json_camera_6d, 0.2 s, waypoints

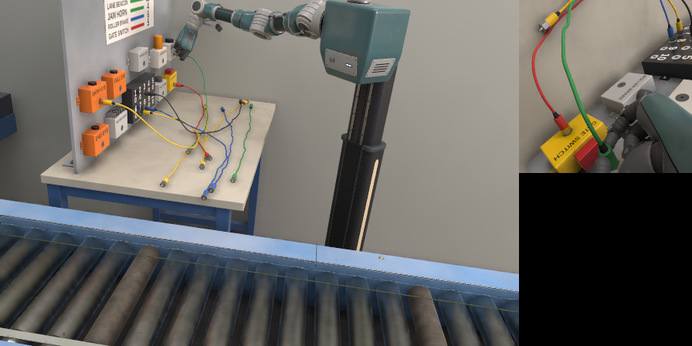R -343 -507 2015, -53 48 70, -8 79 -60, 3, tips 19 34 106, 18 57 108, 7 45 62, -10 43 56, -22 42 51. Base. Camera 1486, 9 -90 -43
{"arm": {"position": [-0.343, -0.507, 2.015], "rotation": [0.846, 0.373, 0.381, -0.078, 0.794, -0.603], "gripper": 0.003, "thumb": [0.019, 0.034, 0.106], "index": [0.018, 0.057, 0.108], "middle": [0.007, 0.045, 0.062], "ring": [-0.010, 0.043, 0.056], "little": [-0.022, 0.042, 0.051]}, "base": [0.000, 0.000, 0.000]}

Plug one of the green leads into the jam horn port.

{"arm": {"position": [-0.352, -0.511, 2.015], "rotation": [0.850, 0.352, 0.393, -0.049, 0.794, -0.606], "gripper": 0.000, "thumb": [0.019, 0.052, 0.096], "index": [0.022, 0.038, 0.093], "middle": [0.007, 0.046, 0.062], "ring": [-0.010, 0.043, 0.056], "little": [-0.022, 0.042, 0.050]}, "base": [0.000, 0.000, 0.000]}
